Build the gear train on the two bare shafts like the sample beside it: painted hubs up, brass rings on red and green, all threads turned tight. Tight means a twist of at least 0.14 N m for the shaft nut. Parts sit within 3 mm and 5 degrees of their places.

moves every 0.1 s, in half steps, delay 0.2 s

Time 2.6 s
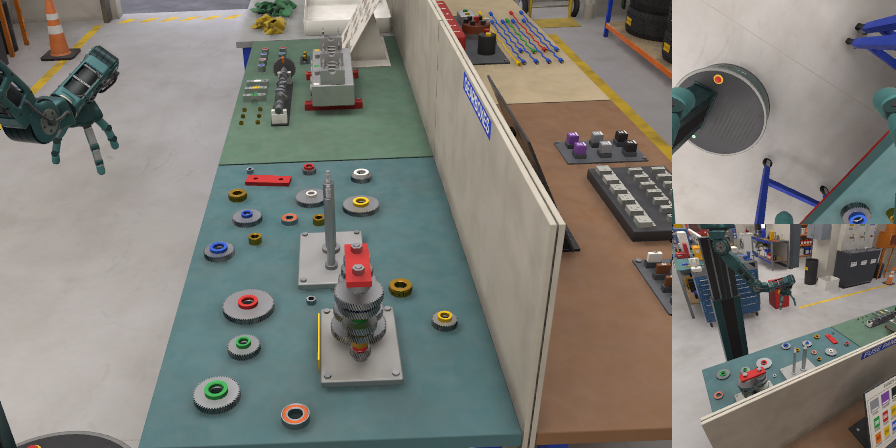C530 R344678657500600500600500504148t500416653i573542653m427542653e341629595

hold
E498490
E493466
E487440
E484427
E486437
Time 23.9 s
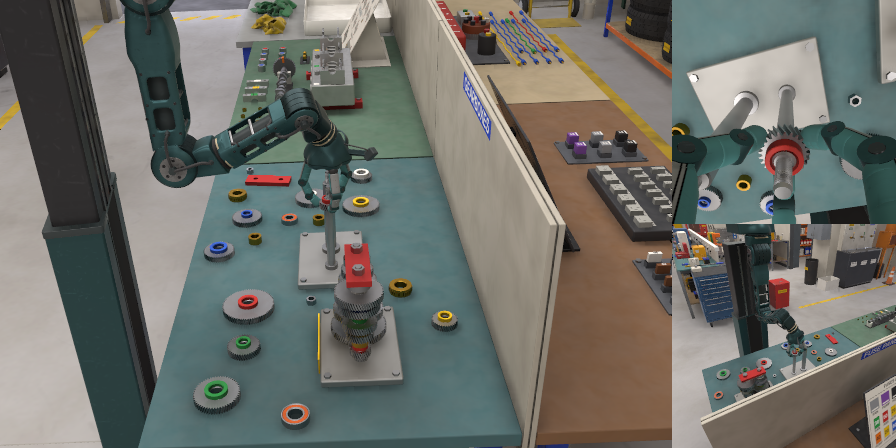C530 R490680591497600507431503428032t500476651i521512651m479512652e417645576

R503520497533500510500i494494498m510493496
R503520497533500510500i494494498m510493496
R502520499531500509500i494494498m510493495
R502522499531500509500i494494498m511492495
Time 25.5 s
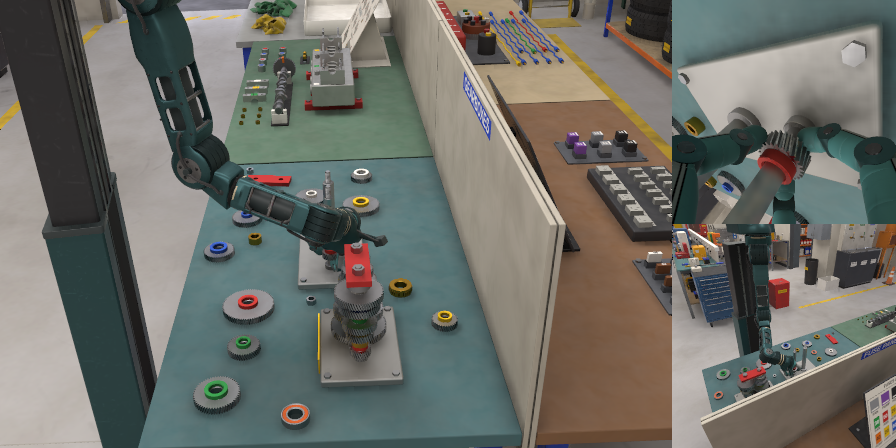C530 R490713591485584552429527436032t500475652i518510651m477513652e430644571

R500502500t500494500i510506501m495503499
Rt500494501i512507502m495503500
Ri515508502
R500504500t500497500i515509503
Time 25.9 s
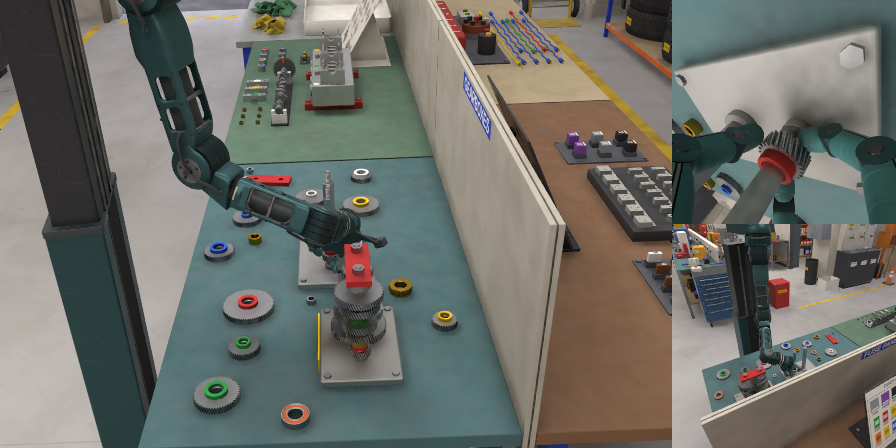C530 R490713591485584552429527436041t500469652i520512649m473516652e429644571

Rt500498500i510506502
Ri503502501
Ri503502502
hold
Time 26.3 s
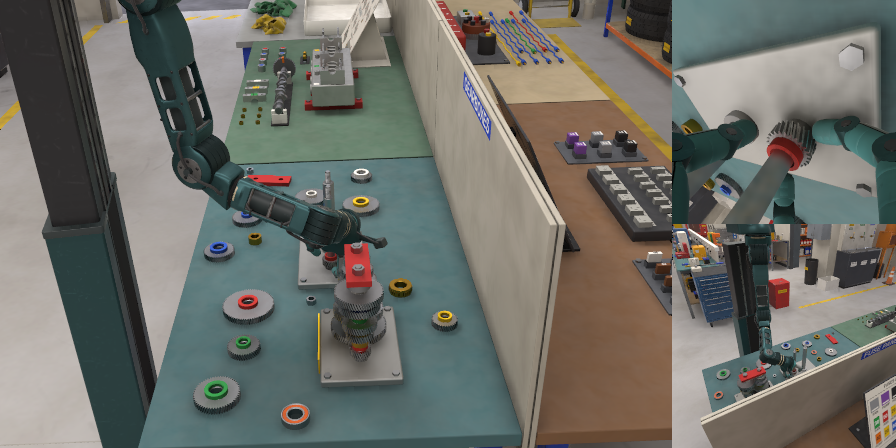C530 R490713591485584552429527435051t500466652i530517652m471517652e430644571

Ri503501502
R501494496t500495500i508504502m495503500
R505478485t500489500i514508501m490506500
R507466469494498498500t500485500i520511499m486508500
R508466454483498493500t500483500m485509500
R502478446474498490500t500483500i512507499m484509500
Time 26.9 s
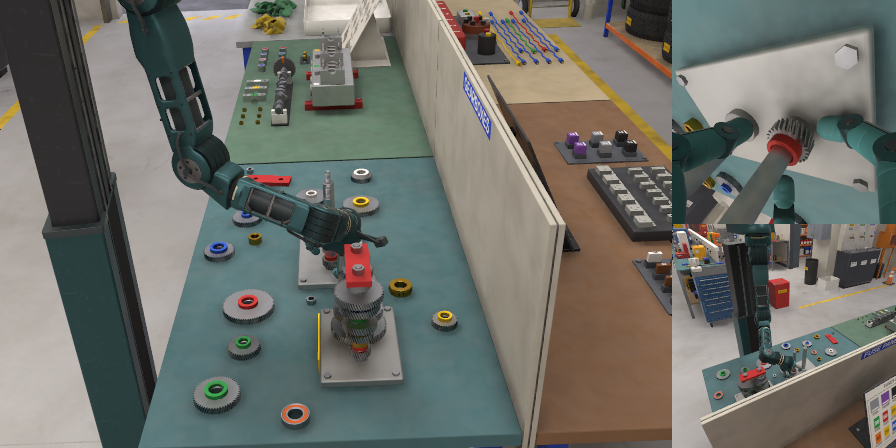C530 R491710588485584551429527435068t500458652i539522653m465520653e429644571

R489496447464496487500t500484500i510506500m485508500
R471508450459496483500
R444510456463494485500
R420508459467492490500
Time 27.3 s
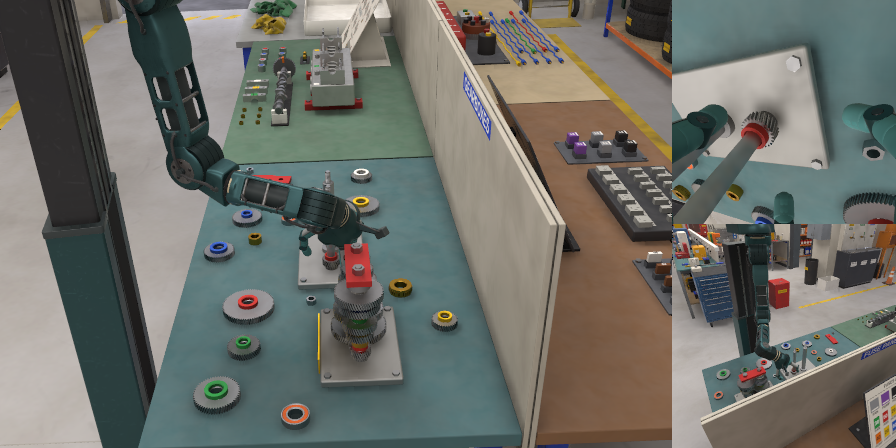C530 R490707576492595531432518429109t500437653i555532653m446531653e422645574

R406508457473494492500
R399508455476496495500
R395504462484498499500
R397498473489500501500
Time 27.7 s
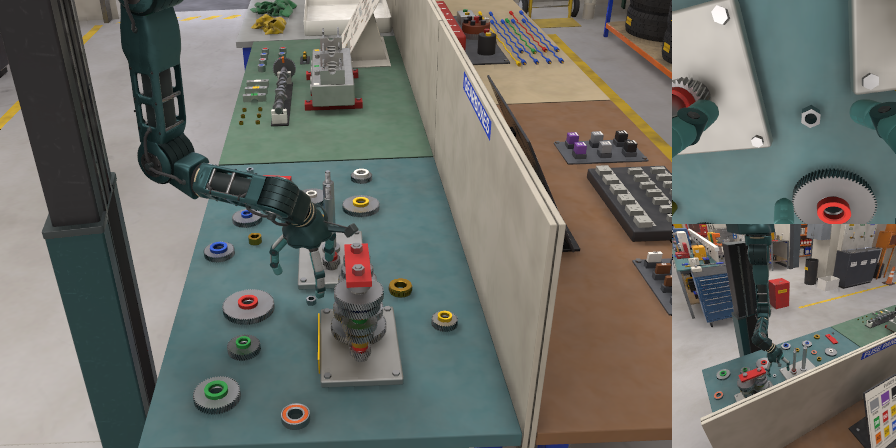C530 R473709566500600509436507423115t500434652i557533653m443533653e405643584

R407496482494500500500
R426498488496502501500
R452508494497502503500
R473512498
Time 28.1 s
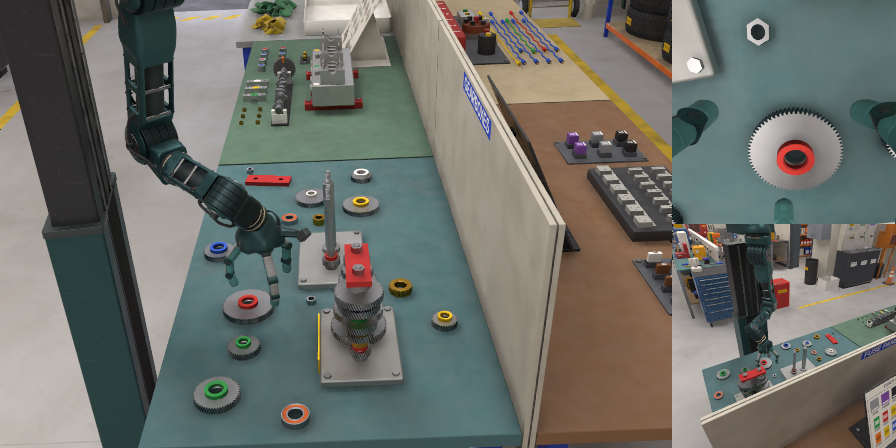C530 R451708560501600501437502423115t500434652i557533653m443533653e402640599

R488508498
hold
hold
R500514500
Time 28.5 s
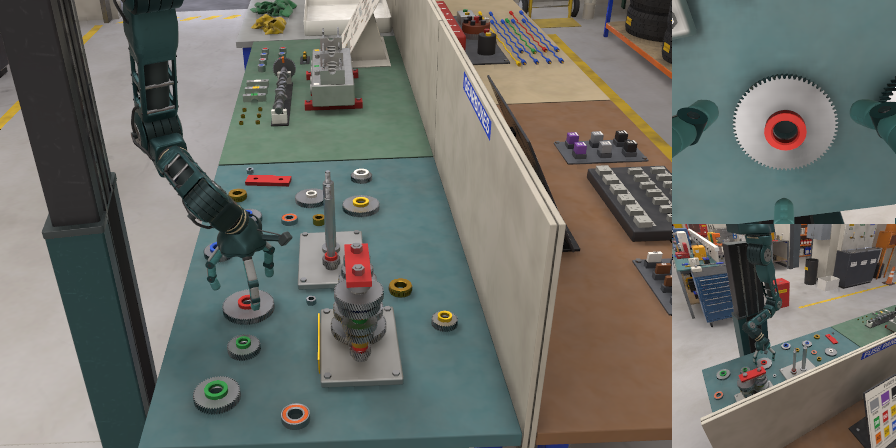C530 R446710559500600500436500423115t500434652i557533653m443533653e403639602

R500530500
R501540498
R501542498
R500534500
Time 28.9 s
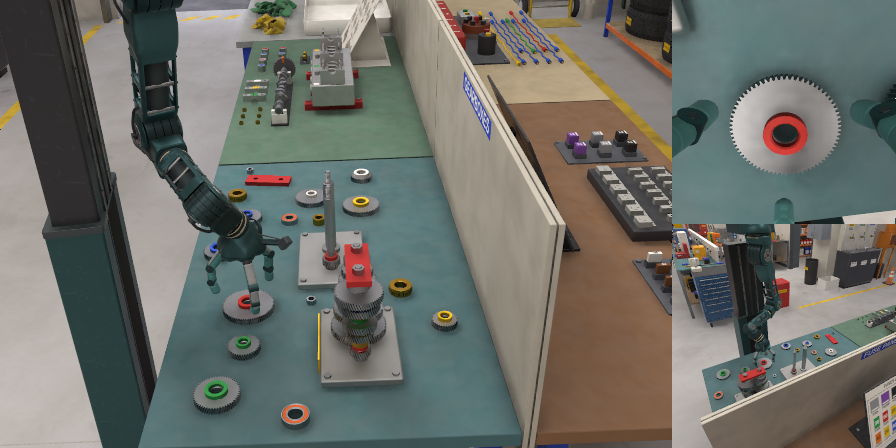C530 R446714559500600500436500423115t500434652i557533653m443533653e403640600

R500524500
R500514500
hold
Rt500509500i496498500m505497500
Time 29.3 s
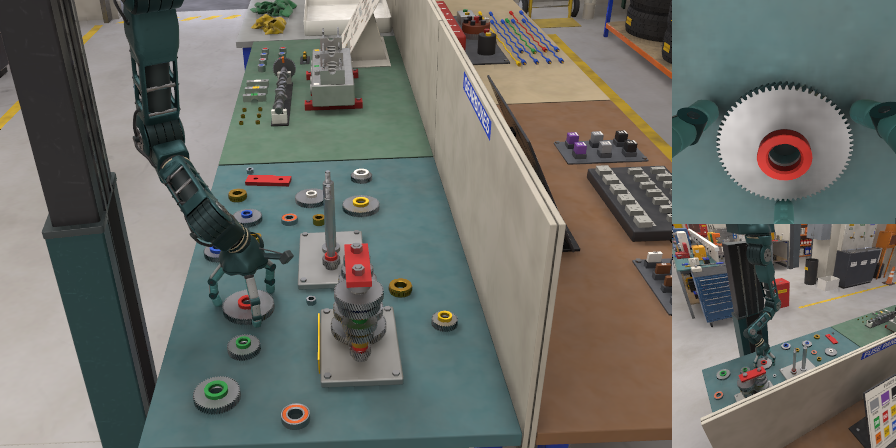C530 R446721559500600500436500423115t500434652i557533652m443533653e404640599

Ri491495500m509495500
Rt500510500i489494500m511494500
Rt500497500i499499500m501499500
Rt500514499i481489499m520489499
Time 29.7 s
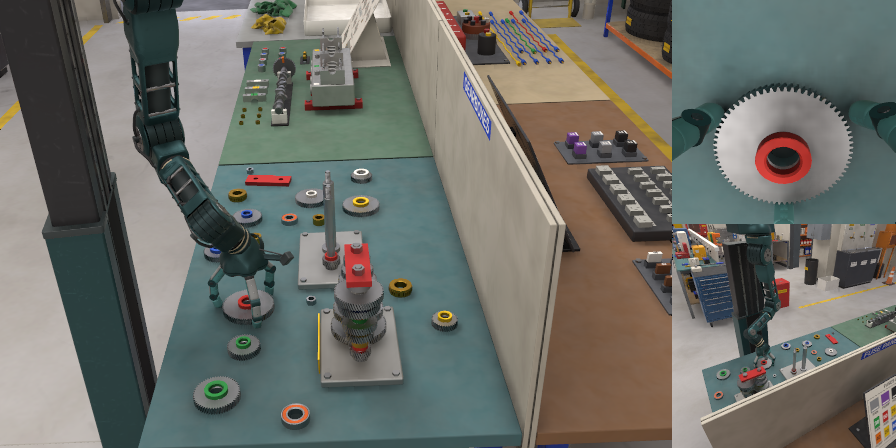C530 R446721559500600500436500423105t500441652i553531652m447531652e404640599

Rt500531495i462478492m540477491
Rt500543490i448470481m553469480
hold
hold
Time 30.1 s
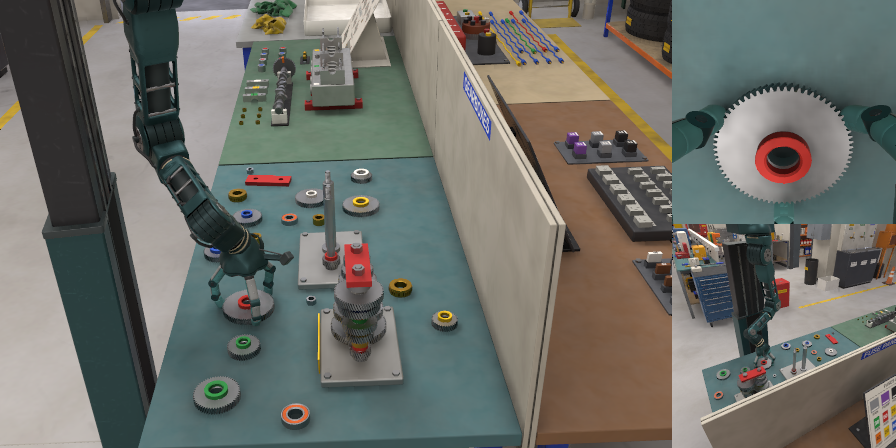C530 R446721559500600500436499423097t500443652i549528652m450529652e404640599

hold
R503478503
R511448505
R529416509501496498500
R541392517500492500500
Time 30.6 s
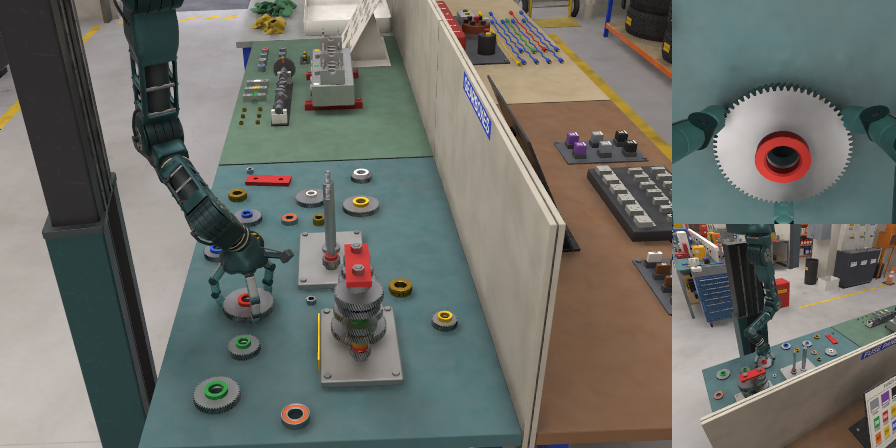C530 R447716559499600500436500423097t500443652i549528652m450529652e403640600

R549384523500492500500
R553390526502492501500
R555394531502492499500
R557396534501494498500
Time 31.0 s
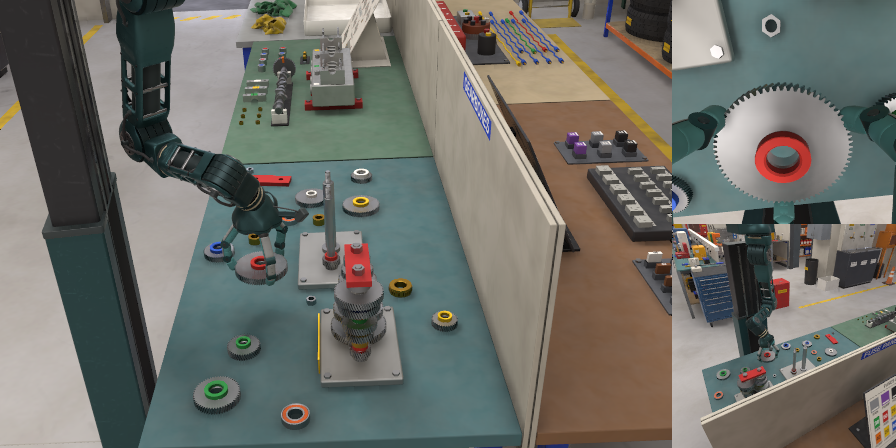C530 R457693564499600500441499419097t500443652i549528652m450529652e398641593

R555398540500494500500
R554402548502494501500
R555410559502494499500
R558424570
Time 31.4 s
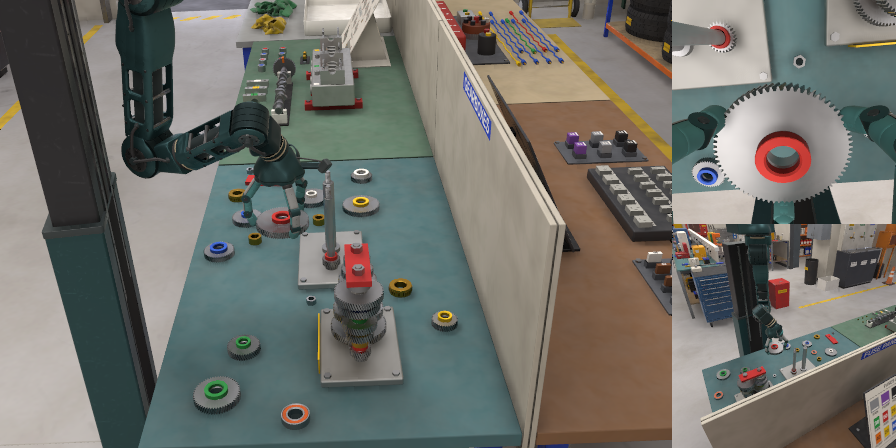C530 R471670575499600500446500416097t500443652i549528652m450529652e406644580

R558450584500498500500
R556472598500498500500
R550488603
R544496597
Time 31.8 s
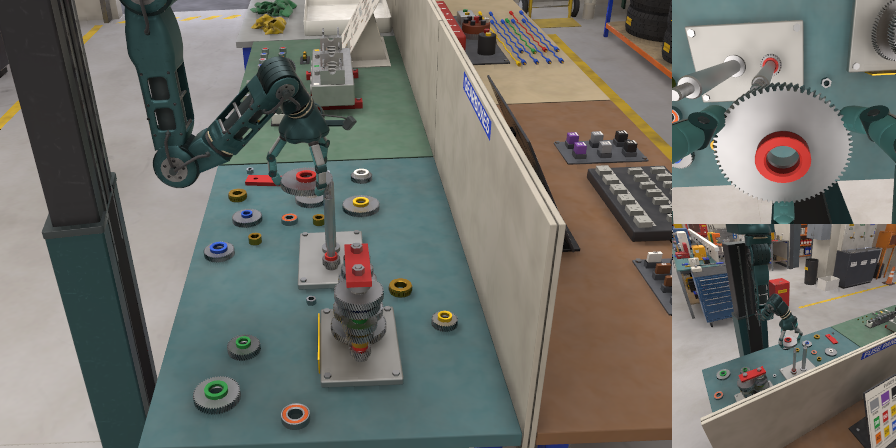C530 R482661591499600499448499415097t500443652i549528652m450529652e422645576

R532502573
R521504548
R510502522
R503496503
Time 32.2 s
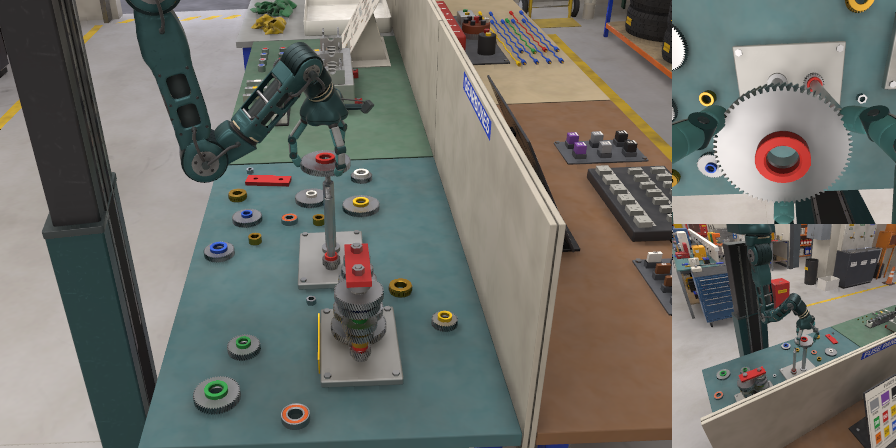C530 R490662608499600499448499415097t500443652i548528652m450529652e430644579

hold
hold
hold
hold
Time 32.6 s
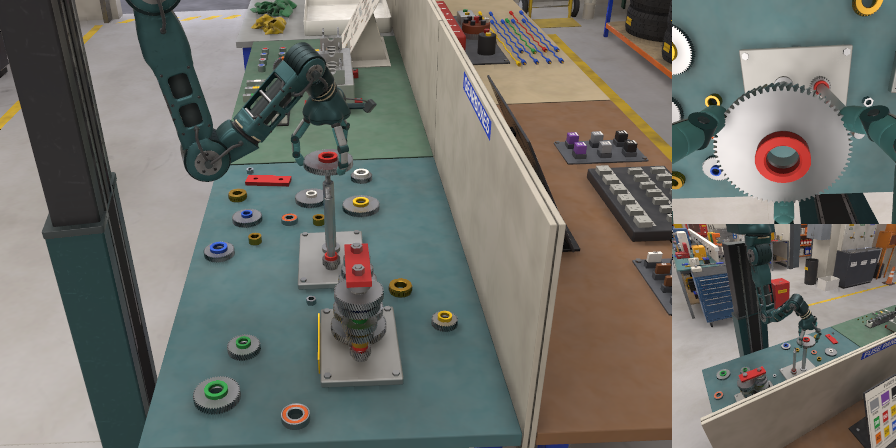C530 R490662609499600500448500415097t500443652i548528652m450529652e430644579

R498512499
R498530499
R499538498
R499536498501500498500
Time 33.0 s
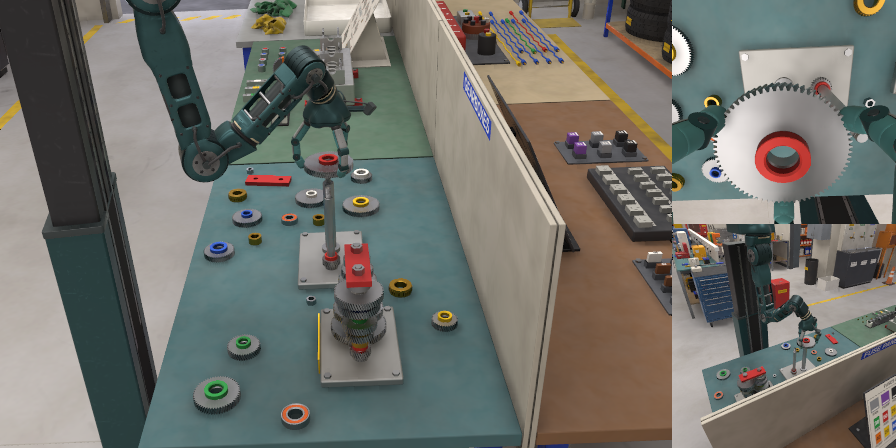C530 R490666609499600500447500415097t500443652i548528652m450529652e428644578

R498538499
R498540499
R500536500493500502500
R504534501485500508500m551469480
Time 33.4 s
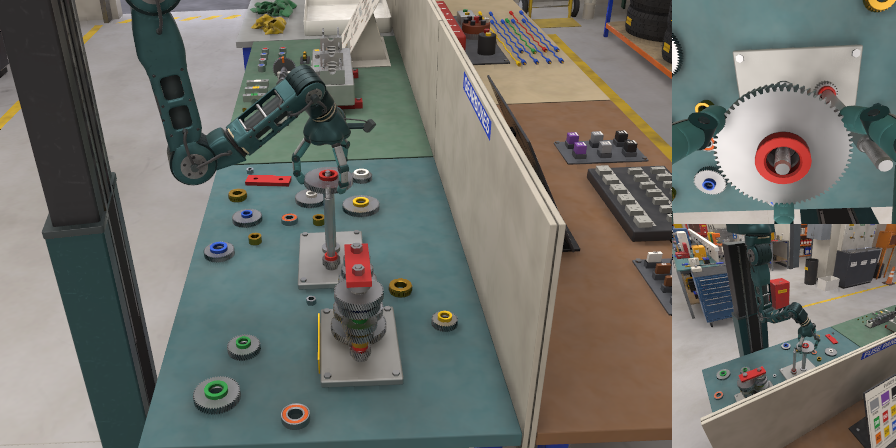C530 R490676609500600500448500415097t500443652i548528652m450529652e423645577

R505528504479500513500m551469480
R505532504474500517500m551469480
R502540501469500520500m551469480
R501550496466500521500t500532495i461477489m541475489
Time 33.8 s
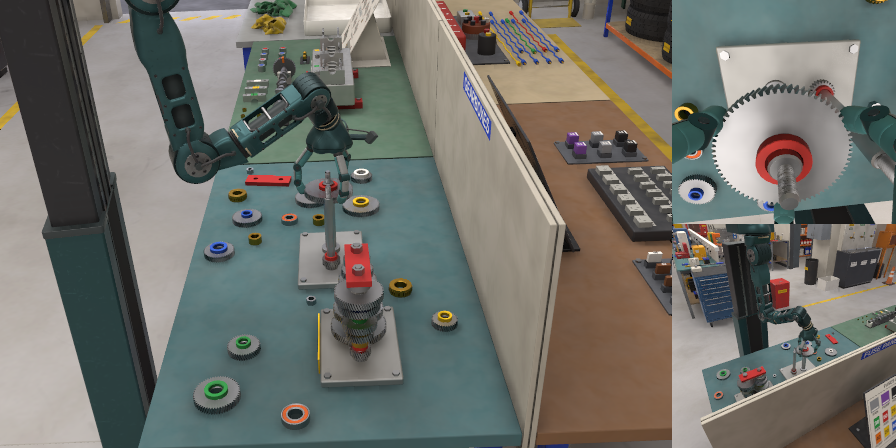C530 R490682609491598485448483416097t500443652i548528652m450529652e428644580

R499540496468500522500t500511499i486492499m514491499
R497520495471502518500t500498500i501500500m499500500
R497508497474500515500t500496500i501501500
R500504500474500515500t500495500i502501500m499501500
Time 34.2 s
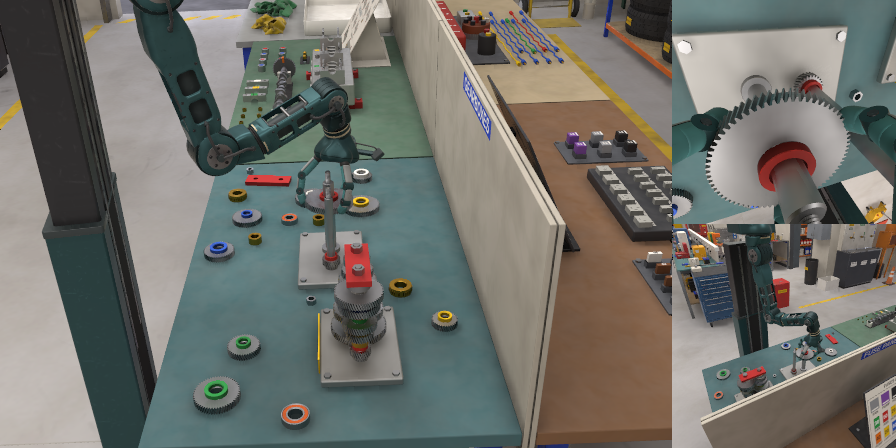C530 R490689608479592466452460422096t500446652i549528652m449529653e435643584

R501504504476500516500t500498500i503502500m498501500
R500508506479500513500
R501534504488500507500t500500501
R500560500
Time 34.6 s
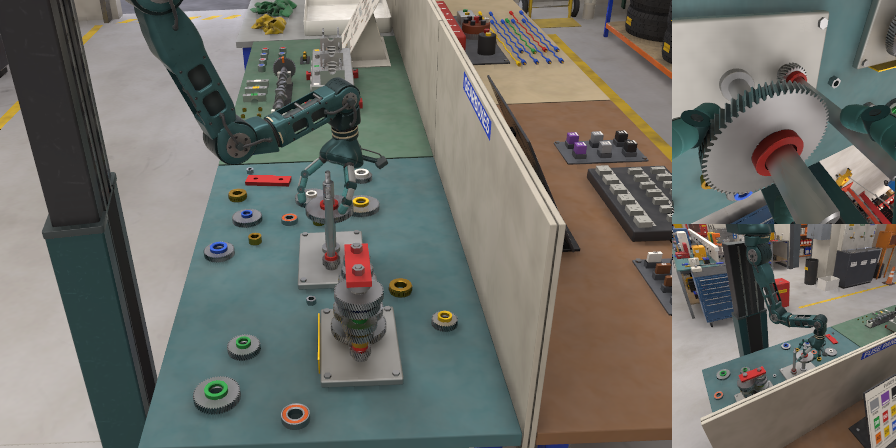C530 R490691609469581450457441432105t500437652i551530652m448530652e443639591

R497570497t500502500
R497568497t500504500
R500552500t500505500
R503532505t500506500
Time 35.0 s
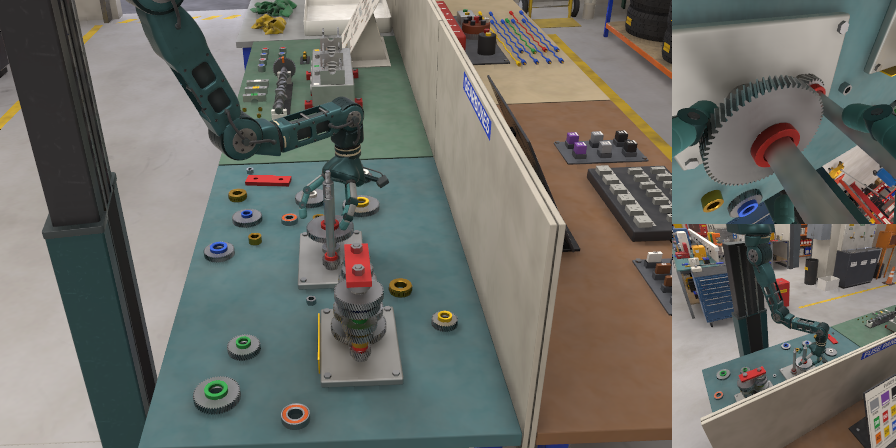C530 R490706609469580449458440432107t500435652i551530652m447530652e444639592

R505514510t500506500
R507506512
R510502514502500501500t500500501
R510500516t500498501
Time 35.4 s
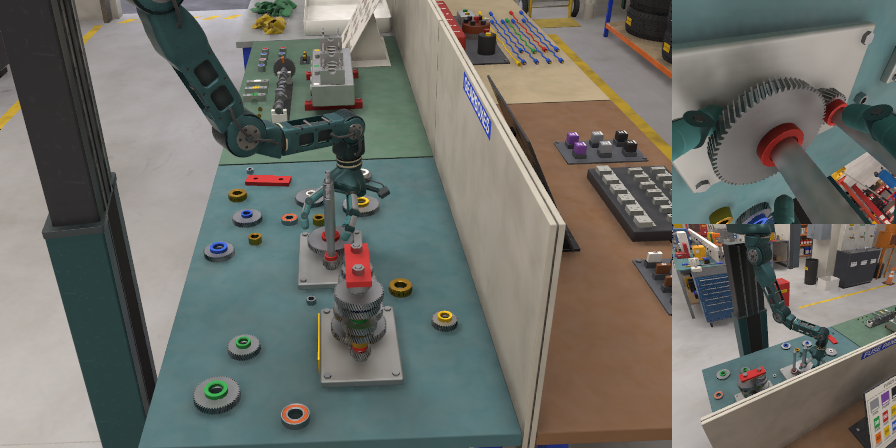C530 R491709611469580449457440432101t500443652i551530652m447530652e447638594

R505500510t500497500
Rt500496500
Rt500495500
Rt500494500
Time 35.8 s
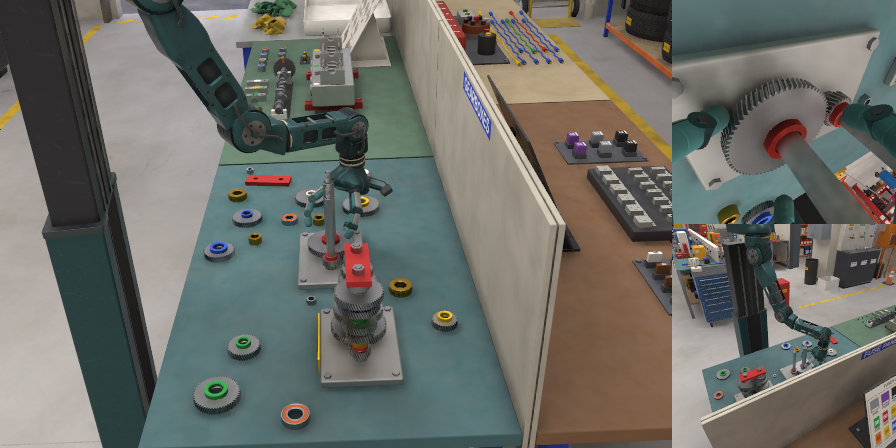C530 R492709613469580450458441432101t500443652i551530652m447530652e448637595

R501498502t500500501i497499500m502499500
R509484513t500507500i493496500m507496500
R513470527502500499500t500511500i489494500m510494500
R504470541512496493500i490494500m510494500
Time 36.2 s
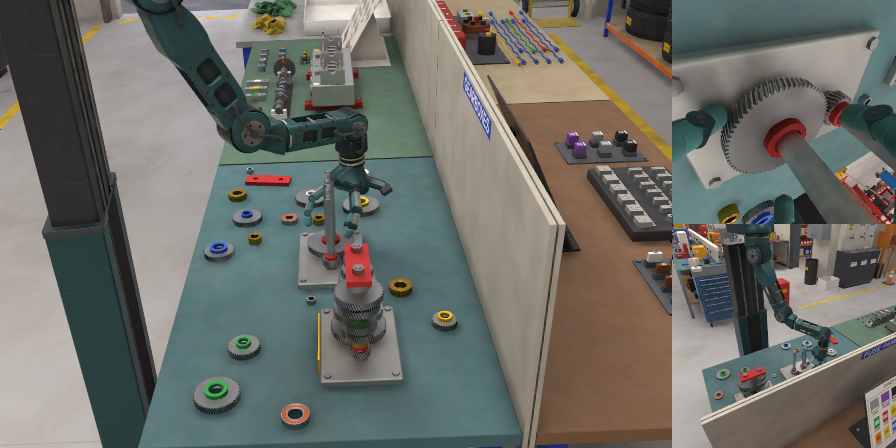C530 R493707614469581450458441431097t500444653i549528652m450529652e449636596

R489482551524492489500t500508500i490494500m510494500
R465496560537488482500t500511500i490494500m510494500
R446506569544484478500t500504499i494497499m505497499
R430508579542482479500t500518495i478487493m522487493
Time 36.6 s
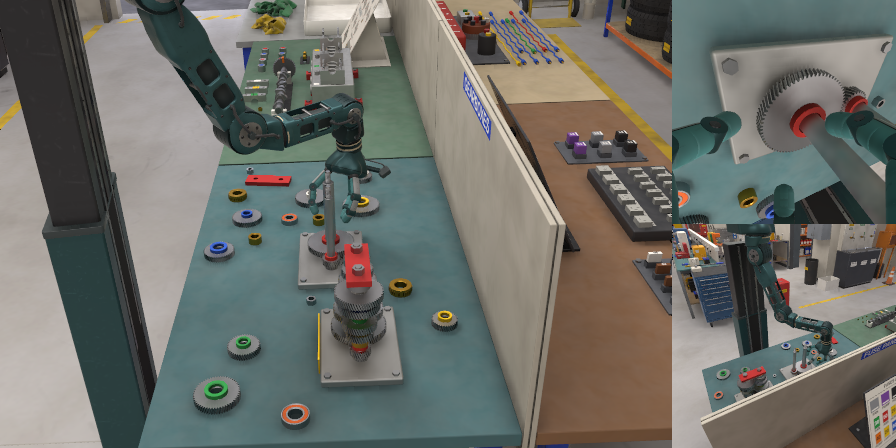C530 R491703625479591463457458420069t500457653i536521653m462522653e442639593

R424506586536480484500t500503500i498499500m503498500
R422506585528478490500t500510498i488493497m512493497
R418506584521476494500t500495502i508505503m493504503
R415506581516474496500i507504502
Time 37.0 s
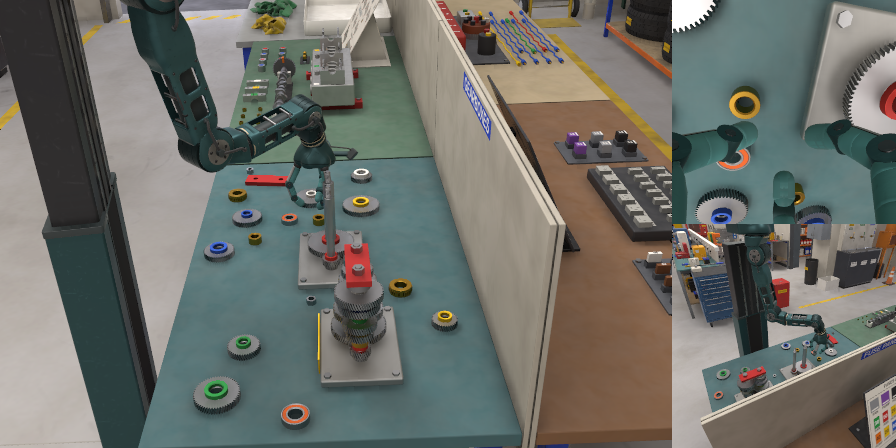C530 R475705644495599487467486406045t500467651i525515650m474515650e427644586

R412506578513474498500
R410506577509474498500
R410504577506474500500
R410504575506474502500
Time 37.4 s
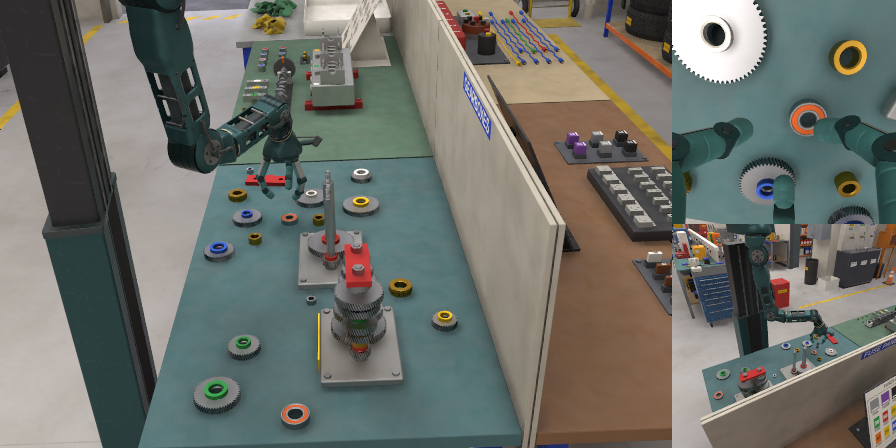C530 R456706662500600496486496401057t500463652i532518652m468518652e424644588

R410504571504476501500
R411502567504476501500
R417500560504478501500
R439506544502484501500
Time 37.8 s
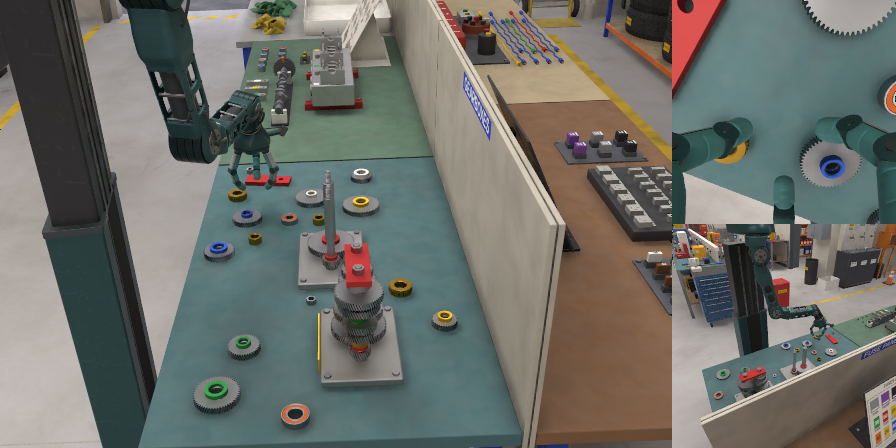C530 R436707678500600499506499400057t500463652i532518652m468518652e422642597

R462512528502490501500
R483510514
hold
R501500498
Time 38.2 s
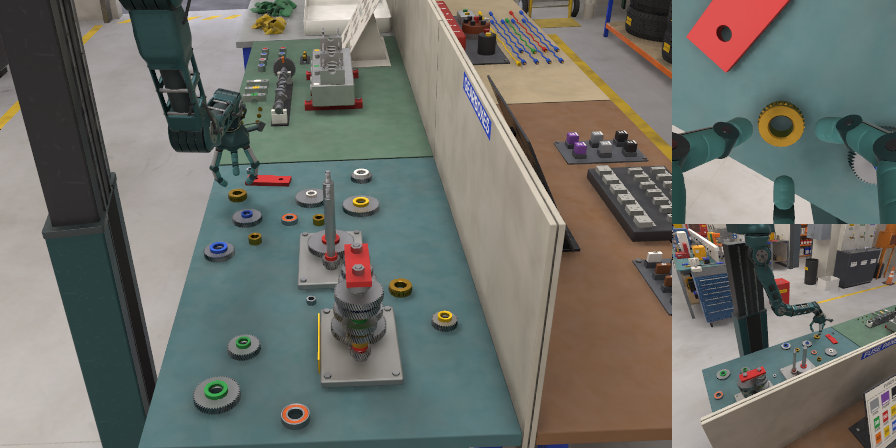C530 R426709685500600500514500401057t500463652i532518652m468518652e421640603

hold
hold
hold
R500516500
R500534500
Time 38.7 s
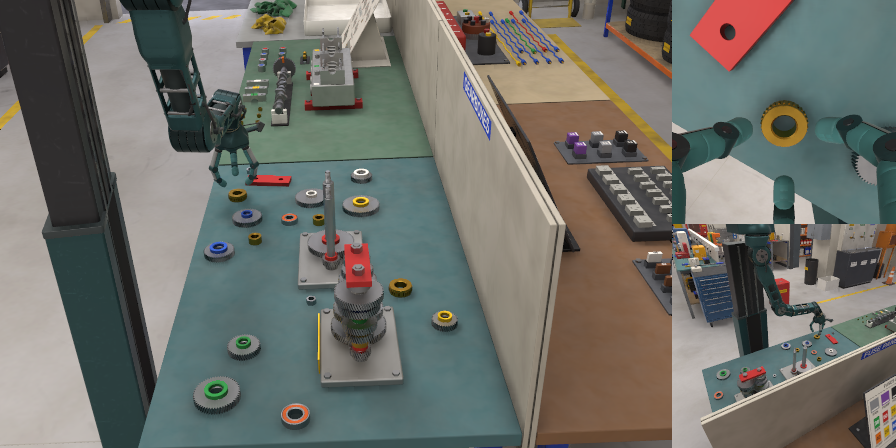C530 R426709685500600500514500401057t500463652i532518652m468518652e421640602

R500542500
R502540499
R502532501
R500522500
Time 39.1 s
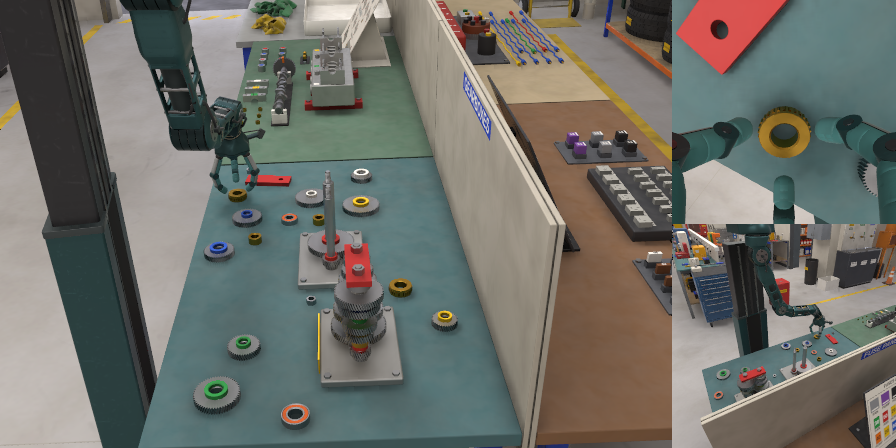C530 R426716684500600500514500401057t500463652i532518652m468518652e421640604

R498512499
hold
hold
Rt500502500i498499500m502499500
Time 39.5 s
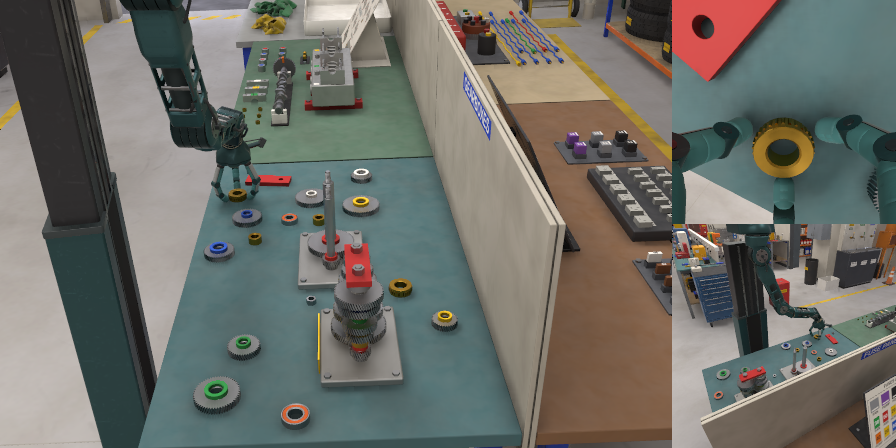C530 R426720685500600500514500401057t500463652i532518652m468518652e421639606

Rt500508500i493496500m507496500
Rt500511500i490494500m510494500
Rt500511500i490494500m510494500
Rt500501499i497498498m503498498
Rt500504497i492496496m507496496
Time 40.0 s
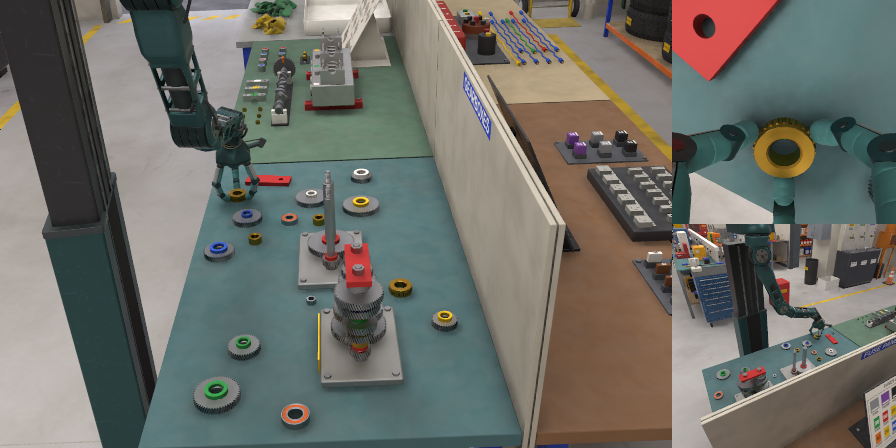C530 R426720685500600500514500401044t500470653i527515653m474515653e421639606

Rt500507497i489494495m510494495
Ri490494496
hold
hold
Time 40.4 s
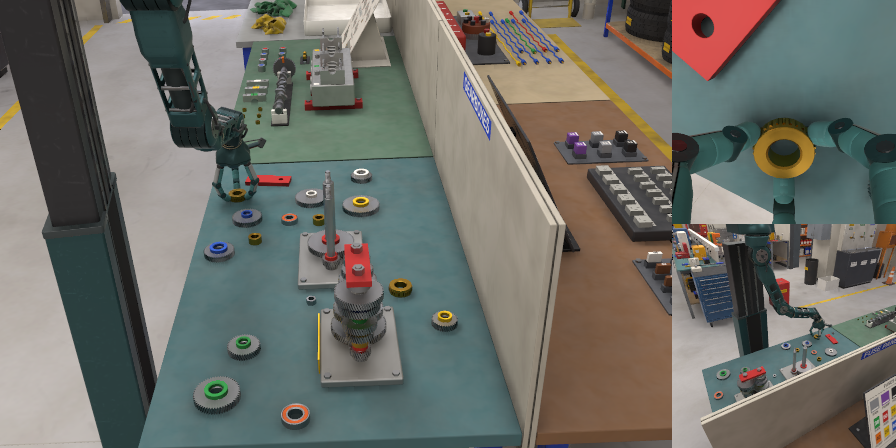C530 R426720685500600500514500401043t500471652i526515652m474515652e421639605

R505482497
R511464493
R525452478500506500500
R542448458500510500500
R558446440500514500500
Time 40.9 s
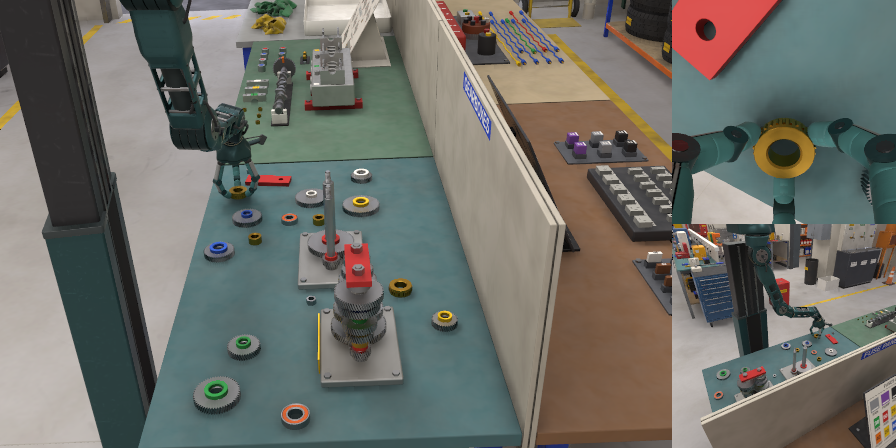C530 R428715683500600500513500401043t500471652i526515652m474515652e421641601

R567444432500516500500
R568442429498518499500
R565440430498520499500
R565440430498520499500
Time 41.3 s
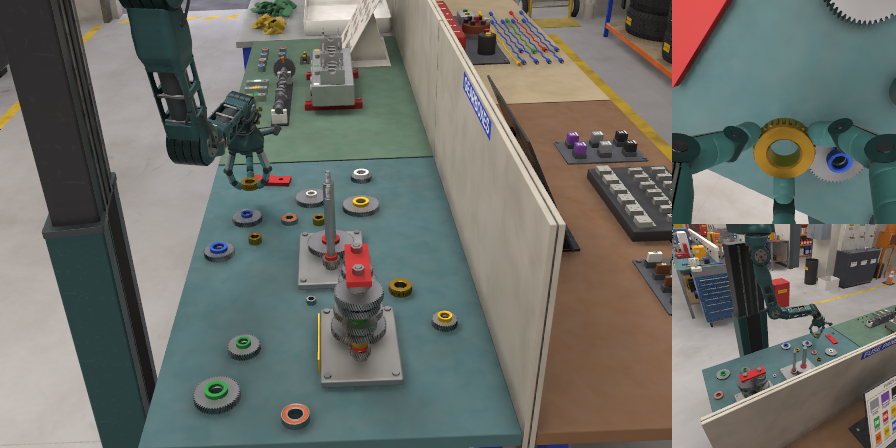C530 R441703670500600501502501400043t500471652i526515652m474515652e422644588

R566442428498518499500
R564442425498520499500
R564440425500520500500
R562438427500520500500
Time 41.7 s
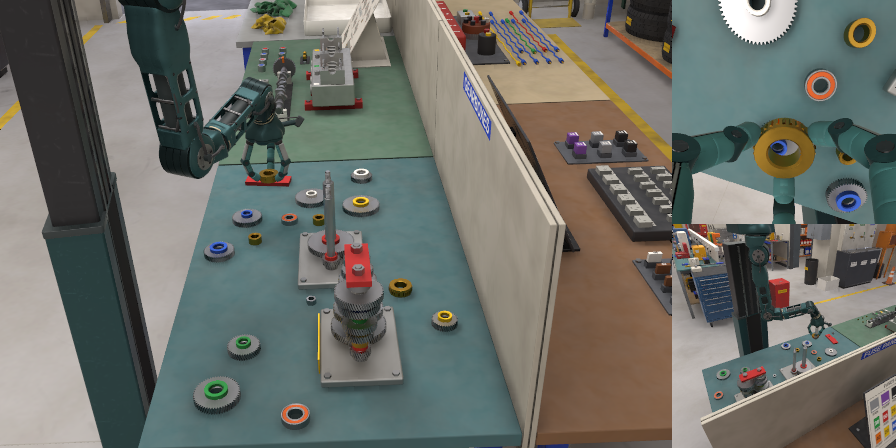C530 R455690654500600500488500401043t500471652i526515652m474515652e420645580

R562438427498520499500
R562438425498522499500
R561438424498522499500
R559440424498522499500
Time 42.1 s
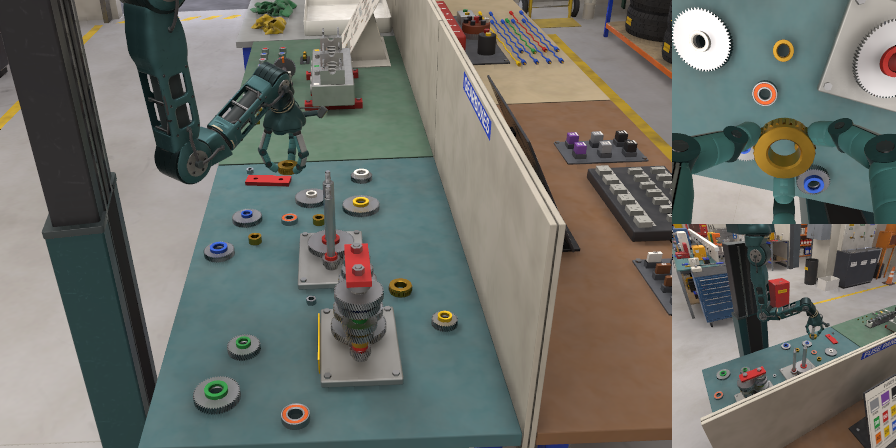C530 R468677638500600501472501404043t500471652i526515652m474515652e420645578

R559442422498522499500
R559452422498522499500
R558466426498520499500
R545484441498514499500
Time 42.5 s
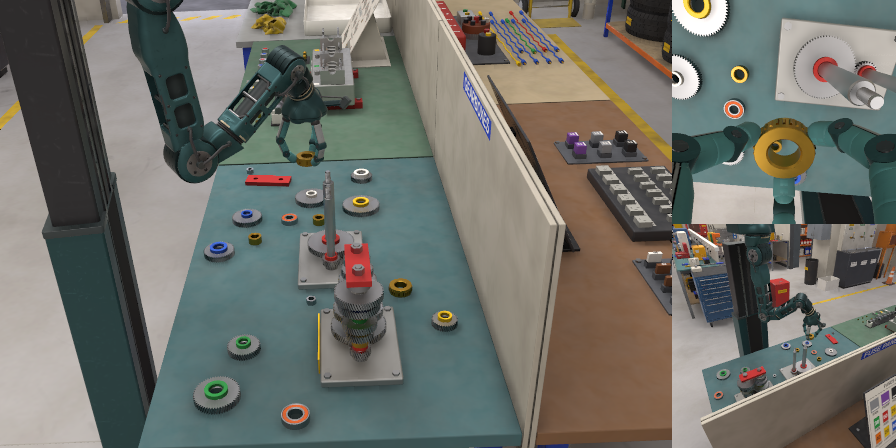C530 R481664621500600501456501410043t500471652i526515652m474515652e426644580

R531498459498510499500
R515502479
hold
hold
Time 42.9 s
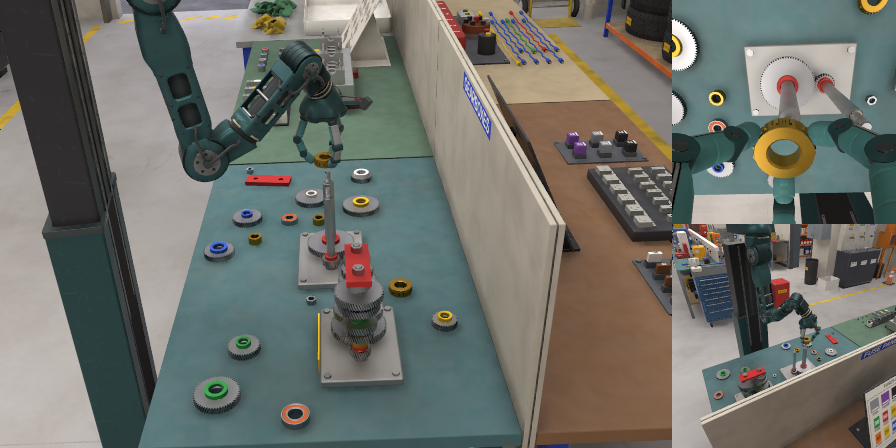C530 R490662609500600500447500415043t500471652i526515652m474515652e430644579

hold
R502516501
R502534501
R500542500
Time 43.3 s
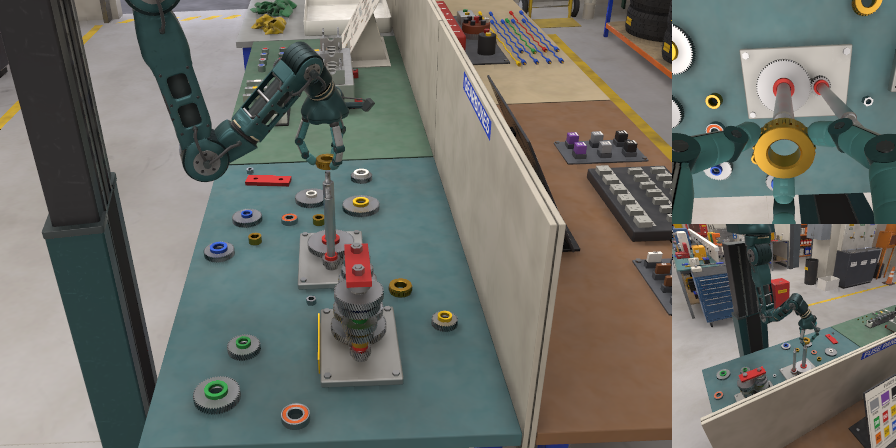C530 R490662609500600500448500415043t500471652i526515652m474515652e429644579

R498542499
R498544501
R499544502
R502538501495500503500
